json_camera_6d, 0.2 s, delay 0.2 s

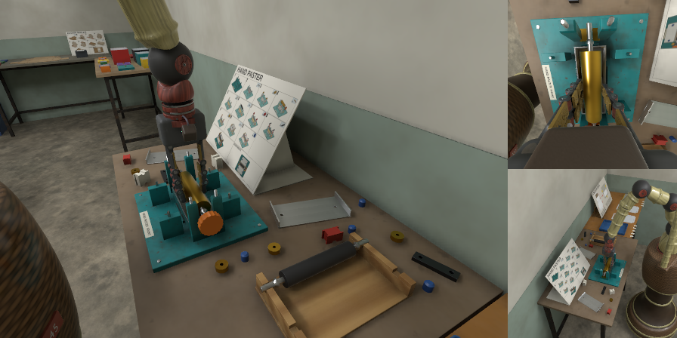R -146 43 669, 3 87 48, 89 -24 38, 39. Base. Camera 433, -3 -87 -49
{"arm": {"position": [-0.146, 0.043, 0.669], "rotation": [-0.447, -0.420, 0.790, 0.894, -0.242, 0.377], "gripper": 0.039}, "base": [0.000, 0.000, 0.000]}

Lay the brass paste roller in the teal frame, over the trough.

{"arm": {"position": [-0.146, 0.055, 0.675], "rotation": [-0.447, -0.418, 0.791, 0.894, -0.244, 0.376], "gripper": 0.029}, "base": [0.000, 0.000, 0.000]}
